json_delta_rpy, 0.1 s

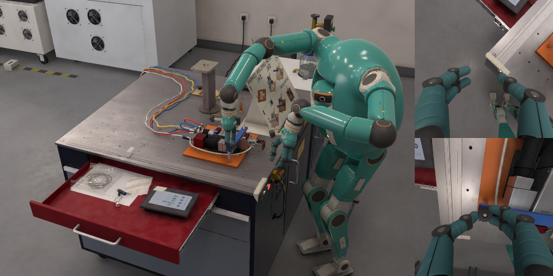R 567 43 905, 0 2 -100, -47 -88 -1, 16, tips 0 -17 144, 12 16 146, -12 16 146. L 456 273 944, 37 1 -93, 0 -100 -1, 47, tips 0 33 146, 12 -32 146, -12 -31 146. Base. Camera 1083 1636 2002, -22 -82 -54, -96 27 -3

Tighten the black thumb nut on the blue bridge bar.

{"right": {"position": {"x": -0.1, "y": -0.5, "z": 0.0}, "rotation": {"roll": -0.1, "pitch": -0.1, "yaw": 2.1}, "grip": 0.01}}
